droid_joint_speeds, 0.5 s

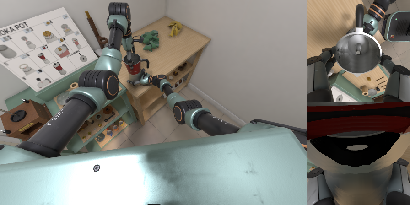R joints 36 -12 33 79 -46 -15, 679 79 804, 50 83 -25, 86 -52 0, 77, tips 0 -50 145, 12 45 148, -12 44 146. L joints 65 -18 43 -6 -107 10, 662 53 967, 0 -3 -100, -100 7 0, 93, tips 0 55 146, 12 -55 147, -12 -55 147. Torso joints 687. Base. Camera 118 -8 1429, 46 -6 -88, -13 -99 0

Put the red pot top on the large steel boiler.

[0.00, 0.00, 0.00, 0.00, 0.00, 0.00, 0.50, 0.000, 0.000, 0.000, 0.000, 0.000, 0.000, 0.000, 0.000, 0.000, 0.11, 0.01, -0.21, 0.02, 0.05, -2.05, 0.38, 0.000, 0.000, 0.000, 0.000, 0.000, 0.000, 0.000, 0.000, 0.000, 0.000, 0.000, 0.000, 0.000]
